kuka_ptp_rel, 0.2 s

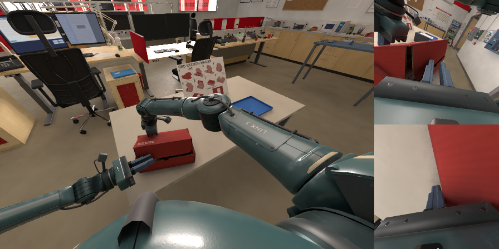R joints 81 -7 -108 40 89 -67 -36, 597 20 46, 17 -2 -98, -98 7 -18, 0. L joints 55 55 -98 108 -145 -24 28, 403 47 114, 31 -95 -7, -93 -32 17, 15. Torso joints 415. Base. Head -16 43. Camera 109 -23 549, 70 -20 -68, -27 -96 0

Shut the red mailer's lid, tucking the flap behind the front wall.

R: PTP_REL {A1 -0.08, A2 -0.12, A3 0.02, A4 -0.26, A5 0.00, A6 0.01, A7 -0.13}
L: PTP_REL {A1 0.42, A2 -0.61, A3 -0.32, A4 -1.14, A5 -0.25, A6 -0.52, A7 0.63}
L: GRIP(15.8)
